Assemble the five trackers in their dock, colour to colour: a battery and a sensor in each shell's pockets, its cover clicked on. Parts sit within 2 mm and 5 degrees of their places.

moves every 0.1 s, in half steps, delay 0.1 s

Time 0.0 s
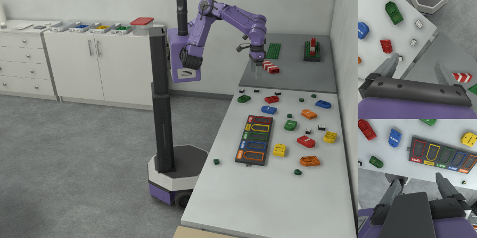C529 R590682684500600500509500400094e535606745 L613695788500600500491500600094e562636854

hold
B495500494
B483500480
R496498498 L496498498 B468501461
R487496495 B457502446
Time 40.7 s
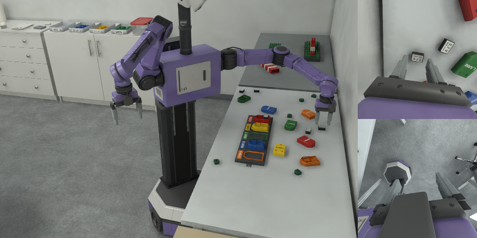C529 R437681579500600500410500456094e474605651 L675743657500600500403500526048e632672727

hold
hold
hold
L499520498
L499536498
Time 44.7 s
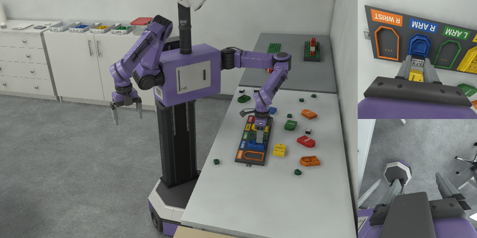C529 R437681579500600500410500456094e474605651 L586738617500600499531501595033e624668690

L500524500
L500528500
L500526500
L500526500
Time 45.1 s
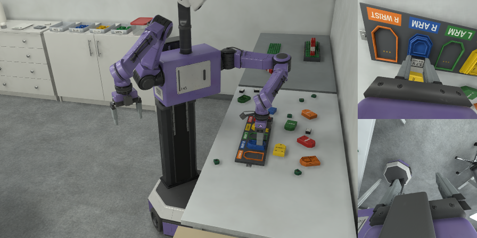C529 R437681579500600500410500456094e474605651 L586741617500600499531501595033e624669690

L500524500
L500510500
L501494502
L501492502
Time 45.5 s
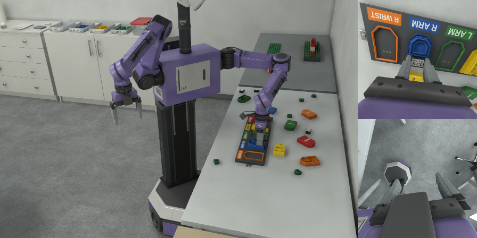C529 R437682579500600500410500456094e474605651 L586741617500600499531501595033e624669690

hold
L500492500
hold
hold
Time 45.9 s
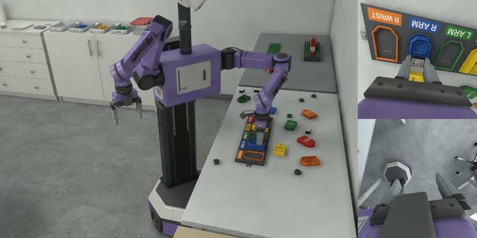C529 R437681579500600500410500456094e474605651 L586740617500600499531500595033e624669690

hold
L500504500
L500508500
hold
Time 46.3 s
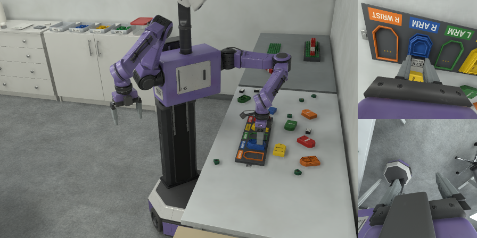C529 R437682578500600500410500456094e474605651 L586740617500600499531500595033e624669690

L500506500502500499510
L500502500
hold
hold
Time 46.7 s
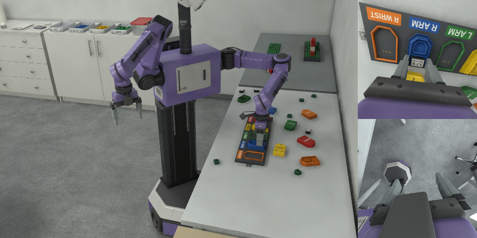C529 R437681578500600500410500456094e474605651 L586741617500600500531500595043e624669689

L501498502
L500484500
L497470499
L480464492500496500500
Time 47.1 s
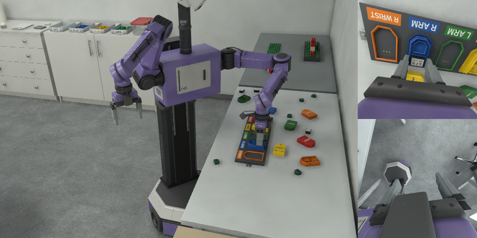C529 R437681579500600500410500456094e474605651 L586740617500600500531500595043e624669689

L457470481500490500497
L416480463500478500500
L377490445500470500500
L348498434500462500500e419520394
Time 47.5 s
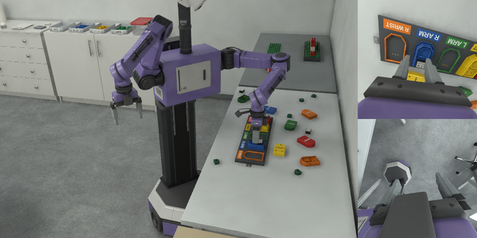C529 R438681579500600500410500456094e474605651 L577735613501600500524500597040e621666685

L333502426498458501500
L327508426498456501500
L331516427498458501500
L355530440499464503500
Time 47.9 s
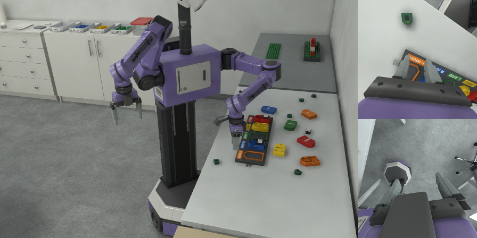C529 R437682578500600500410500456094e474605651 L550736600501600501500499600040e606669666

L385540453499472503500
L428538470498482501500
L464528483
L489516493
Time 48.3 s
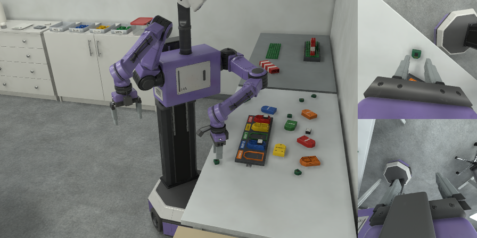C529 R437682578500600500410500456094e474605651 L532742593500600501484499599040e587674655

hold
hold
hold
L502520499
L501538497
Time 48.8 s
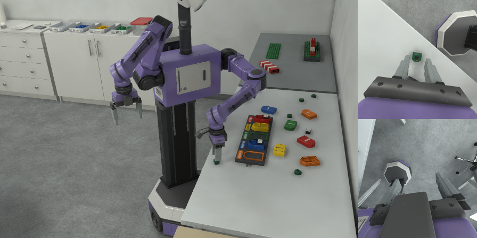C529 R437682578500600500410500456094e474605651 L531743592500600500484500599040e586676655

L501538497
L500524500500498500460
L500510500
hold
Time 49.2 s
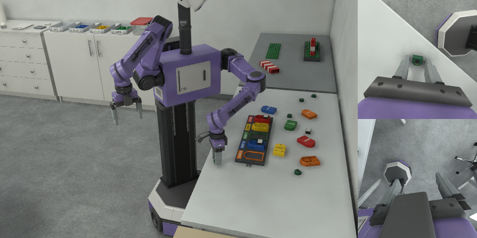C529 R437682578500600500410500456094e474605651 L531748592500600500483500599025e585678655

hold
L500498500
L500474500
L503446501500498500500
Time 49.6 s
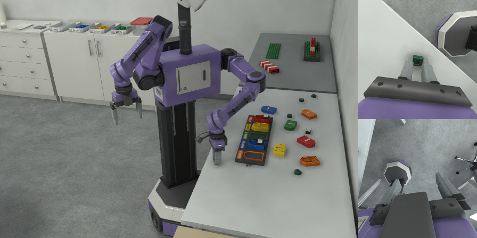C529 R437682579500600500410500456094e474605651 L531748592500600500483500599025e585678655

L508426506500486500500
L519426512500468500500
L538442523500438500500
L556460534500412500500e562496532
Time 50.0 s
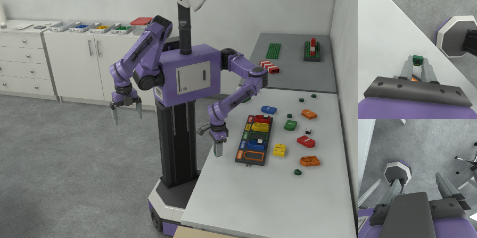C529 R437682579500600500410500456094e474605651 L533737593500600500472500596025e587673655

L569478540501388502500
L577490546501378502500
L579496545500372500500
L578500547502370499500
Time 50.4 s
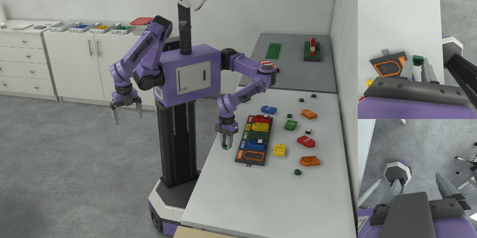C529 R437682578500600500410500456094e474605651 L544733600499600499421500561025e599673661

L578500547502370499500
L578500547502370499500e561532561
L579500547502370499500e555534562
L579502547502370499500e552532565
